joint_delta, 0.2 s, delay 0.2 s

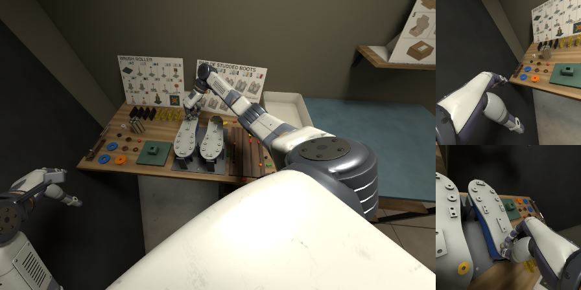R joints 51 30 -21 52 73 -95 -82, 629 -315 134, 0 0 -100, 12 99 0, 6, tips 15 32 125, 15 62 126, 7 43 74, -10 40 66, -21 39 59. L joints 19 18 -10 135 12 -102 28, 497 198 253, 18 -9 -98, -98 -8 -18, 96, tips 15 12 123, 21 -106 124, 4 -106 125, -13 -107 122, -28 -104 102. Torso joints 818. Base. Head -40 54. Camera 107 -46 672, 45 -37 -81, -64 -77 0

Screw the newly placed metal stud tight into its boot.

R499499500496499503496494t501511497i501491497m500500499r500501498l500501499 L500500500499500500500500 B500500500
